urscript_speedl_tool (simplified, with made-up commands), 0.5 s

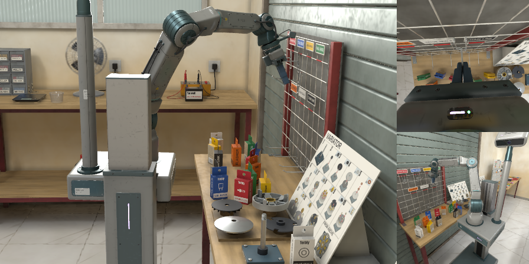R 326 275 1901, 43 90 -4, 7 -8 -99, 3. Base. Camera 674, 0 24 97, 100 -1 0

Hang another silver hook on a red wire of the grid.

speedl(in_tool([0.066, 0.007, -0.110, 0.10, 0.08, 0.06]), a=5)
rq_move(255)
set_base([0.000, 0.000, 0.000])
